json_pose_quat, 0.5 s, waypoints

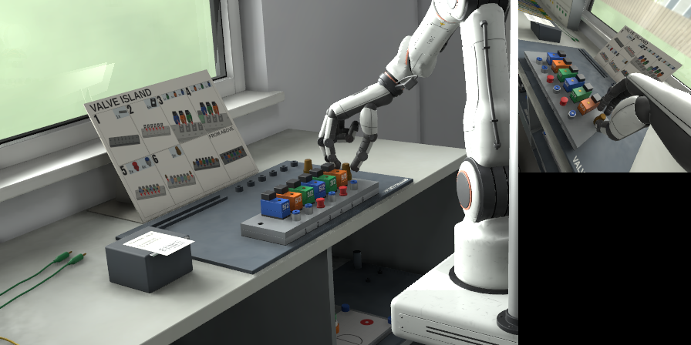R 505 -182 80, 7 19 -98, 84 51 15, 21, tips 21 45 176, 34 88 178, 9 87 178, -14 57 94, -30 55 85. Base. Camera -564 1422 656, 61 -74 -29, -78 -62 -8
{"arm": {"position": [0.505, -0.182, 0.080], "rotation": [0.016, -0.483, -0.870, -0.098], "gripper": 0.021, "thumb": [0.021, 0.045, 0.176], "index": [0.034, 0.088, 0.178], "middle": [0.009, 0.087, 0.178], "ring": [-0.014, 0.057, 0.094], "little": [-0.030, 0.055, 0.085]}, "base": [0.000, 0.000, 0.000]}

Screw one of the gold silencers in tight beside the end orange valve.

{"arm": {"position": [0.505, -0.182, 0.078], "rotation": [0.021, -0.467, -0.878, -0.104], "gripper": 0.013, "index": [0.034, 0.079, 0.178], "middle": [0.009, 0.081, 0.178], "little": [-0.030, 0.055, 0.084]}}
